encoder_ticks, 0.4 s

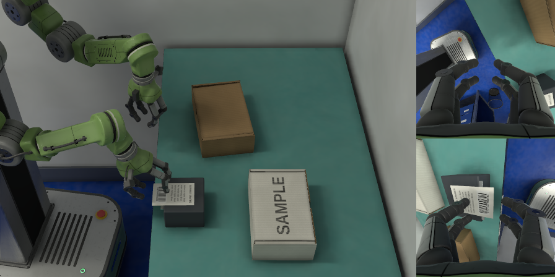R joints 3 -34 61 93 143 120 -51, 472 -199 109, 37 6 -93, -92 -14 -38, 57, tips 18 -36 147, 18 37 147, -18 36 147, -18 -36 147. L joints -27 -30 84 63 112 158 -64, 404 36 134, 0 0 -100, 93 -37 0, 26, tips 19 21 146, 18 -21 147, -18 -21 146, -18 21 147. Torso joints 713. Base. Camera 761 -1134 1355, -10 67 -74, 99 15 0
2082,1661,2737,3102,3677,3418,1464,57,18,-36,147,18,37,147,-18,36,147,-18,-36,147,1746,1703,3003,2760,3317,3843,1322,26,19,21,146,18,-21,147,-18,-21,146,-18,21,147,713,0,0,2048

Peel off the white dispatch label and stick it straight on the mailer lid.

2078,1685,2688,3086,3709,3357,1499,40,19,-26,147,18,29,147,-18,28,147,-18,-28,147,1746,1702,3003,2760,3316,3843,1322,26,19,21,147,18,-21,146,-18,-21,146,-18,21,147,713,0,0,2048
